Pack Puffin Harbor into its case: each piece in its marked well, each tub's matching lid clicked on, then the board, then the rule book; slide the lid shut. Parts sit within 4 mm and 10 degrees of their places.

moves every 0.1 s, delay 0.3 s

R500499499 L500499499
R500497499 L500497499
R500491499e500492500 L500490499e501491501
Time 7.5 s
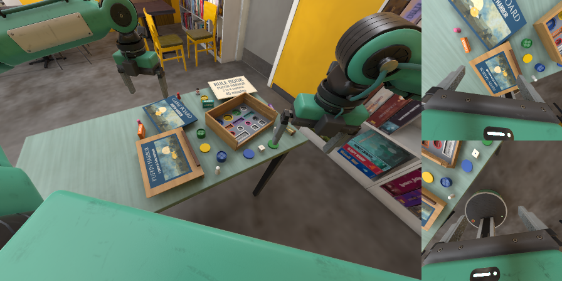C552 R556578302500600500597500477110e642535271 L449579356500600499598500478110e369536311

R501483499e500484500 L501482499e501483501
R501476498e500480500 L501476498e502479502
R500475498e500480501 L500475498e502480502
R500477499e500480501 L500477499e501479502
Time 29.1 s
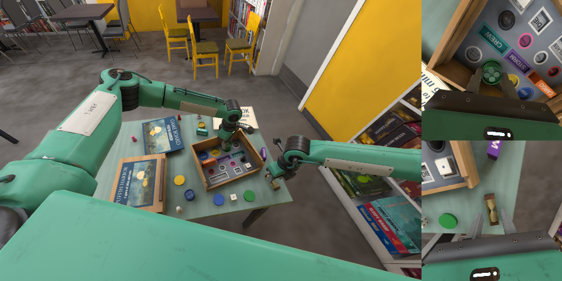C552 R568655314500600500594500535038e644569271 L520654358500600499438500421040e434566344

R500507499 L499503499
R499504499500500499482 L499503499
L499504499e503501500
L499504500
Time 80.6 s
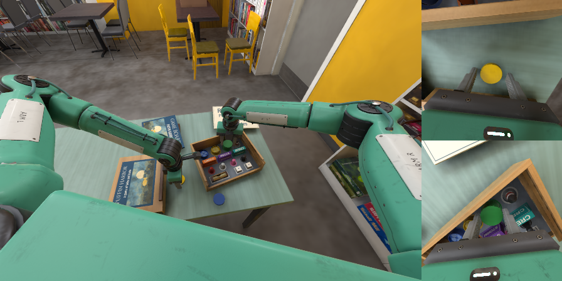C552 R522652359500600500599500485046e596569309 L466661316500600499512499401062e385562327

R501506499
R500507499
R500507499
hold
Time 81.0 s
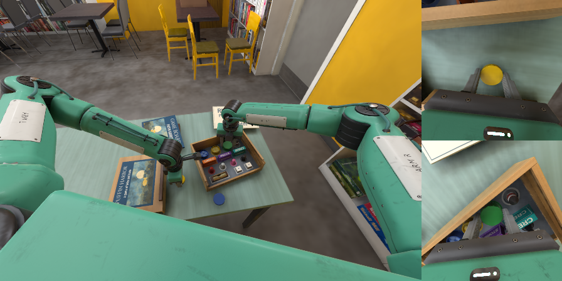C552 R522654359500600500599500485046e596570309 L466662316500600499512499401046e385562328

hold
hold
hold
hold
L500500500
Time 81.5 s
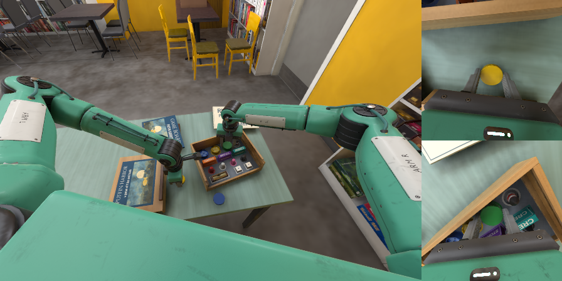C552 R522655360500600500599500485046e595571310 L466662316500600499512499401046e385563328

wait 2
R501503498500500500510
R502500498500500500508
R501499498
R501495499
R501488499
R500478497
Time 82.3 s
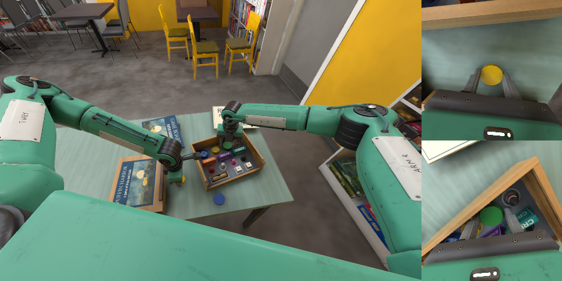C552 R522655359500600500599500485054e595571309 L466662316500600499512499401046e385562327

R498463490
R497453480500501500500 L501498498
R494461462500504500500 L501492499
R490475446500508500508 L502483500
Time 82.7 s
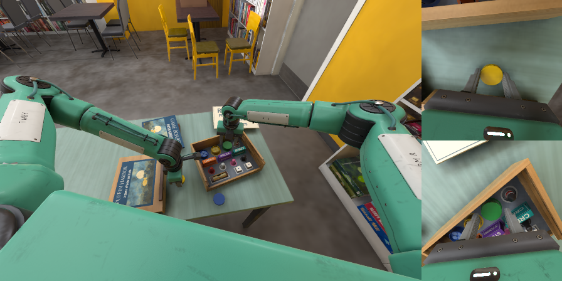C552 R522648358500600500599500485054e596568309 L466662316500600499512499401046e385562327

R489490438500509500500 L505468503
R489499435499508500500 L510457508500501500500
R488502433499508500500e499500501 L519459515500509500500
R488504435499508500500e494500503 L527468523500517500500
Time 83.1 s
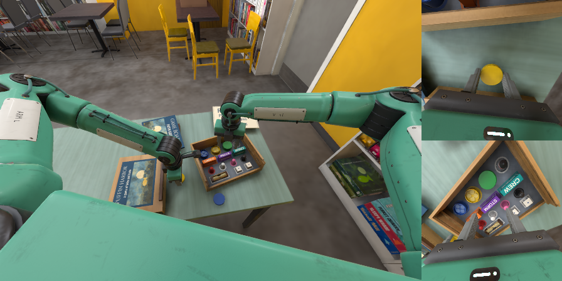C552 R518634341500600501597501477062e602558307 L466657316500600499512499401046e384561327

R489511438500508500500e490507504 L535477530500522500500
R490521442500508500500e486518505 L540485535500524500500
R492536456499505500500 L543490537501524500500
R495546473499502500500 L543493537501524500500e543496518
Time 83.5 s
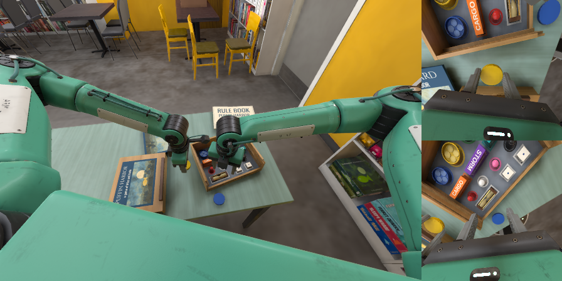C552 R512635313500600501594500466062e603558307 L475641325500600499495499400046e388551330

R498540486 L542497537501524500500e543499516
R500526495 L539502534501523499500e538505512
R500513498 L531515527501518499500
R500503499 L522526519501512500500
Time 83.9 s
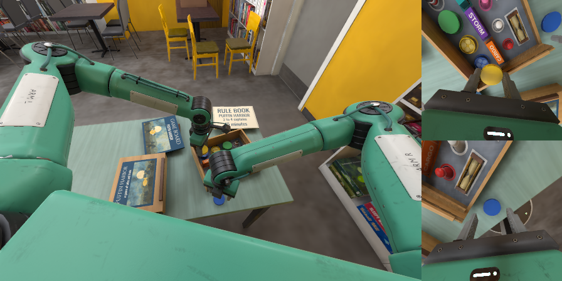C552 R509653296500600500591500459062e597569309 L494638341499600499459498409046e406548337

L511526510
L503520502
L499510499
hold
